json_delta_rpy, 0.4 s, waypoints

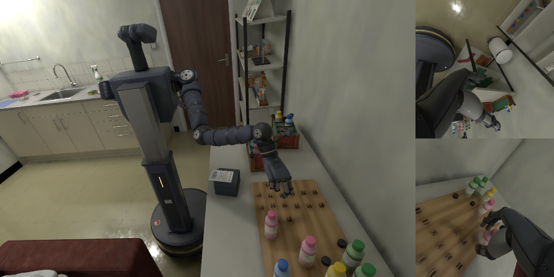R -453 -587 985, 0 0 -100, -94 -35 -1, 40, tips 15 20 124, 24 74 125, 6 74 125, -10 40 66, -22 39 59. L 575 -93 972, -28 -96 7, 9 5 99, 96, tips 15 12 123, 21 -106 124, 4 -106 125, -13 -107 122, -28 -104 102. Base. Camera -978 -420 1572, 83 11 -54, 5 -99 -13

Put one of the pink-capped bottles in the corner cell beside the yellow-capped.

{"right": {"position": {"x": -71.3, "y": 40.3, "z": -17.2}, "rotation": {"roll": -0.2, "pitch": 0.3, "yaw": -3.5}, "thumb": {"thumb_x": 0.1, "thumb_y": -0.4, "thumb_z": -0.2}, "index": {"index_x": 0.1, "index_y": 0.5, "index_z": 0.3}, "middle": {"middle_x": 0.0, "middle_y": -0.5, "middle_z": 0.0}, "ring": {"ring_x": 0.0, "ring_y": 0.1, "ring_z": 0.2}, "little": {"little_x": 0.2, "little_y": 0.0, "little_z": 0.0}}, "left": {"position": {"x": 0.1, "y": -0.3, "z": -0.1}}}
